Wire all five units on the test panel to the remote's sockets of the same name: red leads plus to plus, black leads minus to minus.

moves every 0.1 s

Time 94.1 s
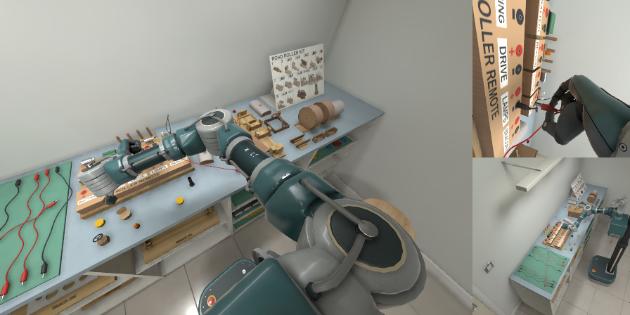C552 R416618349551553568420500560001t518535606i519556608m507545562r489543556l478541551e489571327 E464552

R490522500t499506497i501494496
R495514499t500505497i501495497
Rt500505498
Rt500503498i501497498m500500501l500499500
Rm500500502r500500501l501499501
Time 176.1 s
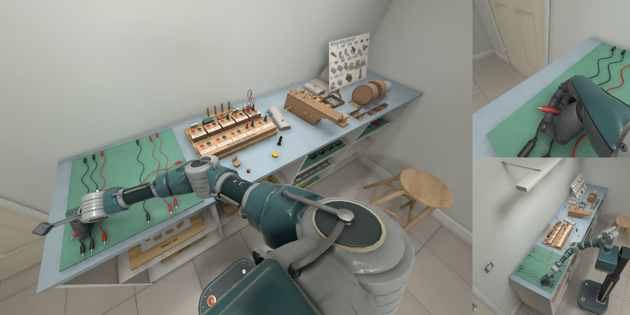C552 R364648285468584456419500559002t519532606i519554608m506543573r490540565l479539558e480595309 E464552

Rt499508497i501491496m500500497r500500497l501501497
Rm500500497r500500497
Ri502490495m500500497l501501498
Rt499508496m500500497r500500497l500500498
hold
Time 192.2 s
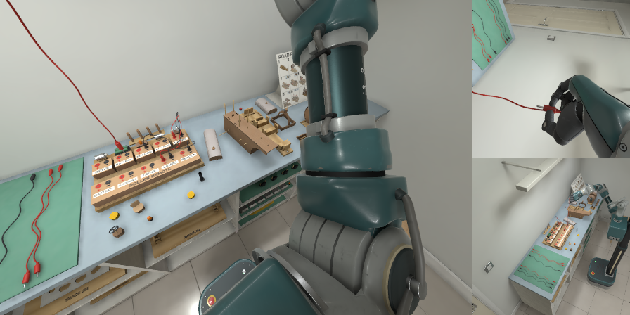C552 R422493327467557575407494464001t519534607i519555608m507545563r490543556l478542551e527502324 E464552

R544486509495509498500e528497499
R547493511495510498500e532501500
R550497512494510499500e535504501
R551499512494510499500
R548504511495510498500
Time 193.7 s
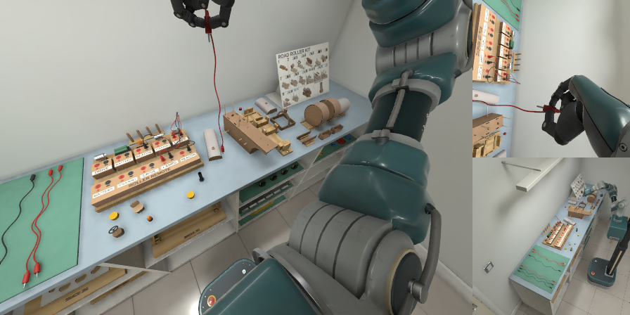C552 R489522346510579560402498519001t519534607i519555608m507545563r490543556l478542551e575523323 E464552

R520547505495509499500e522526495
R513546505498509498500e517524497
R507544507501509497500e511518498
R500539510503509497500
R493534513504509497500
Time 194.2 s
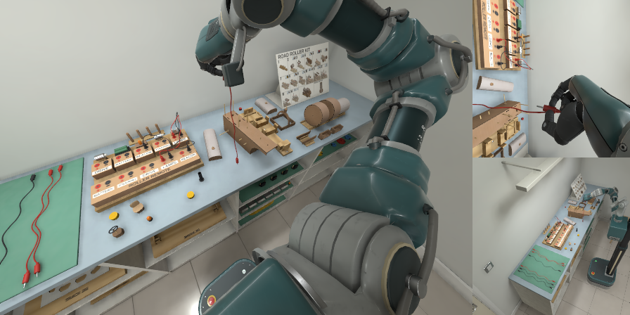C552 R494545351523579557406502535001t519534607i519555608m507545563r490543556l478542551e582533323 E464552

R487532514505508497500
R482533514505508497500
R476534513504509497500
R472533512504509497500
R467532511504508497500e459494518
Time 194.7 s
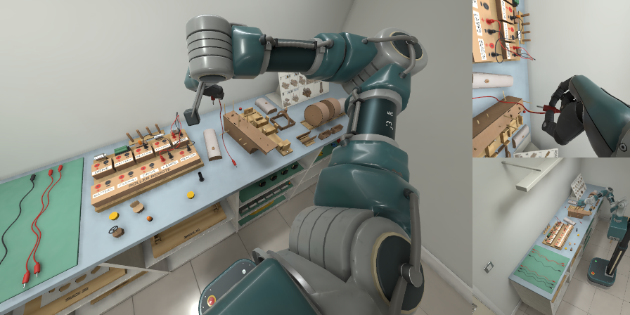C552 R483563359537573558414504550001t519534607i519555608m507545563r490543556l478542551e569533330 E464552

R464532510505508497500e453495518
R462532510505509497500e448499517
R461532510504509498500e445504514
R462533509504508498500e447509511
R464534507505508497500e447512508
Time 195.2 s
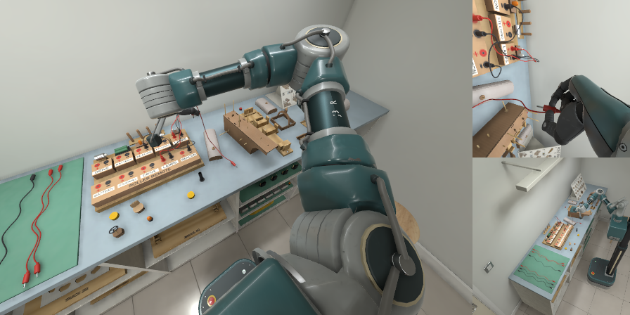C552 R463581365550566556423504564001t519534607i519555608m507545563r490543556l478542551e540533339 E464552

R467539503505508497500e448517505
R472544500505508497500e451522502
R476548499504508497500e454526499
R478549500504509498500e456528496
R481542500504509498500
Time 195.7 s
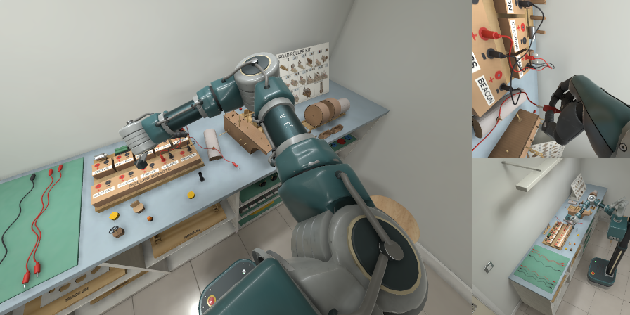C552 R450606366563559551435503576001t519534607i519555608m507545563r490543556l478542551e514544339 E464552

R483531499505508497500
R486525498505508497500
R488524499504508498500
R491524500503506498500
R492525501
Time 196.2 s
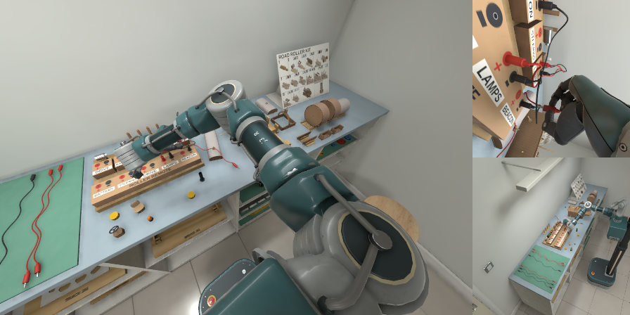C552 R444620366572552545446500584001t519534607i519555608m507545563r490543556l478542551e498557334 E464552

R495518500
hold
hold
hold
hold
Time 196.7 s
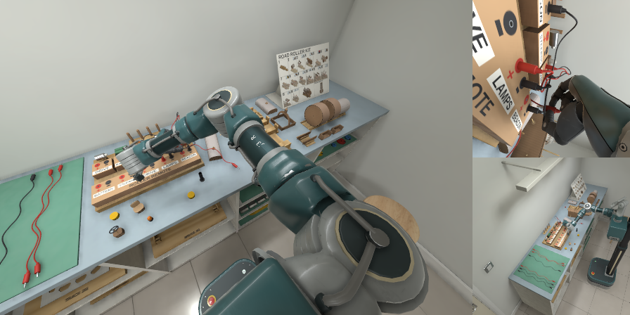C552 R443623366572553546446500584001t519534607i519555608m507545563r490543556l478542551e496560333 E464552

hold
R499499499
hold
R499499499
hold
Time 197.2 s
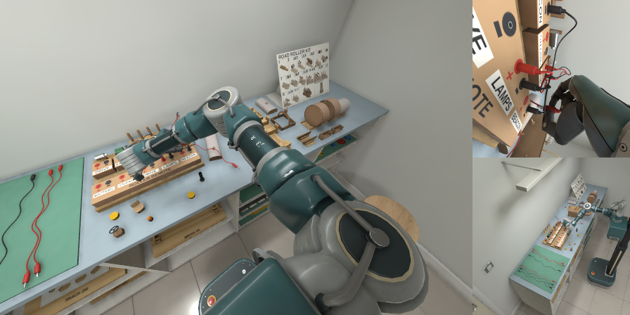C552 R443623366572553546446500584001t519534607i519555608m507545563r490543556l478542551e495560333 E464552

hold
hold
hold
hold
hold
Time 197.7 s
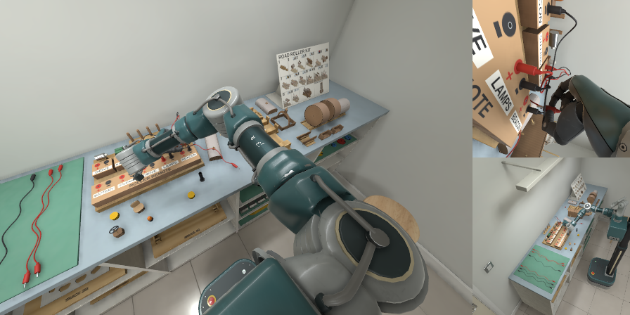C552 R443623366572553546446500584001t519534607i519555608m507545563r490543556l478542551e495560333 E464552

hold
hold
hold
hold
R500500498
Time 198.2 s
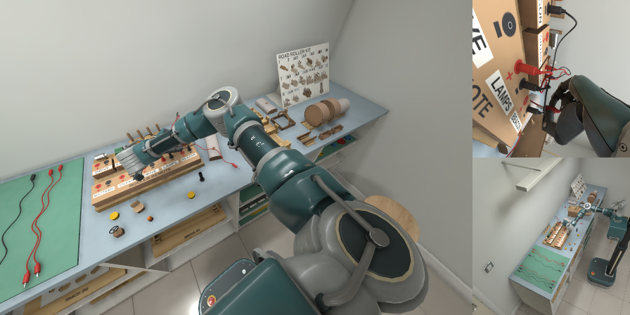C552 R443623366572553546446500584001t519534607i519555608m507545563r490543556l478542551e495560333 E464552

R498505497503500502500
R497510496505500503500
R498511497504500502500e493506496
R499508498503500501500
R499505498
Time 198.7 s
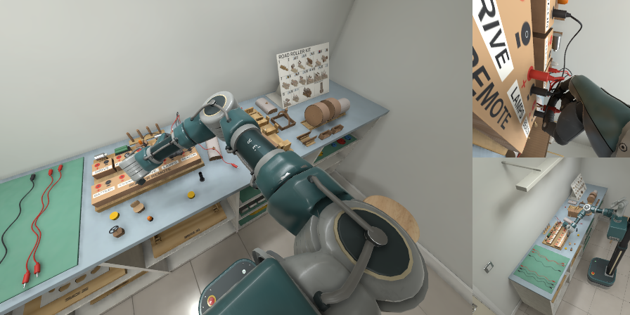C552 R442628366570552549446493584001t519534607i519555608m507545563r490543556l478542551e493562331 E464552

R499505498
R500505499
R500504499
R500502499
hold
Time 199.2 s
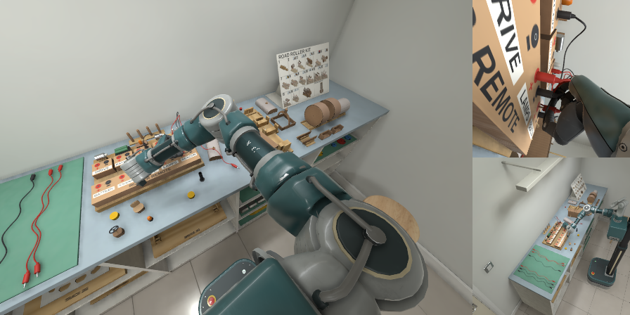C552 R441629366570552549446493584001t518534607i519555608m507545563r490543556l478542551e493564331 E464552

R500500498
hold
Rt500511494i501489494l501500501
R500501499t501518489i503483488m500500501r500500501
R501502498t503524484i502477483
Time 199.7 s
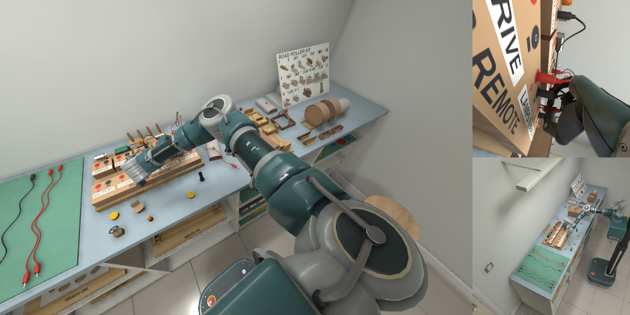C552 R441630366570552549446493584000t516535606i522555609m507545564r490543557l478542551e493564331 E464552

R502503497t504524484m500501500r500501500
R502502498i504476481m500500499
R502503499t505522486i505477482m500500499r500500499l500500499
R502503499t505524484i506475479r500500499
R502504498
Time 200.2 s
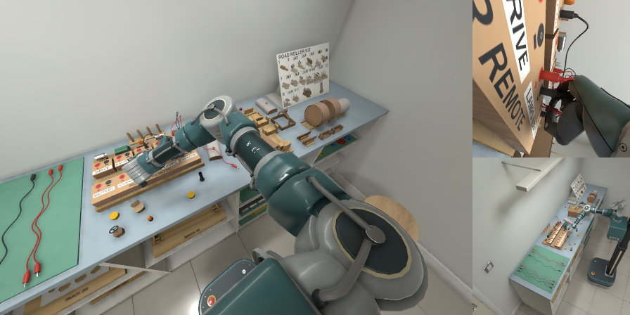C552 R442631366570552549446493584000t516535606i518556610m507545563r490543556l478542551e493565331 E464552

R502505497
R501505497
R500506496
R499507497
R499508497
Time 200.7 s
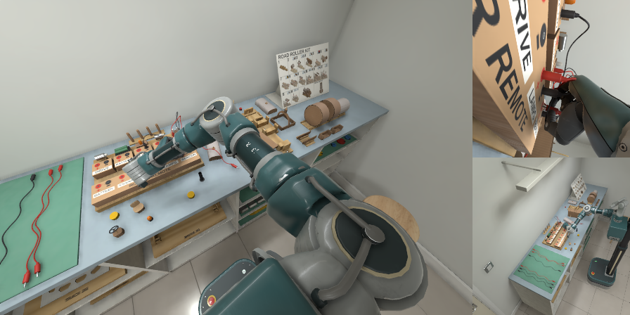C552 R442632366570552549447493584000t516536606i518556610m507545563r490543556l478542551e493566331 E464552

R500508498
R502507499
R503507498
R503508498
R502508497
hold
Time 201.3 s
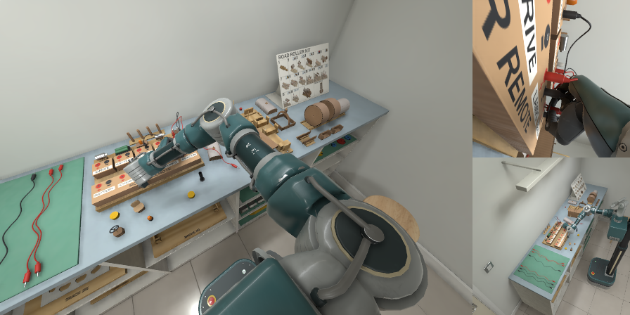C552 R442632366570552549447492584000t515536606i518556610m507545563r490543556l478542551e493566331 E464552

R501504498
R500501499
R500500499
hold
hold
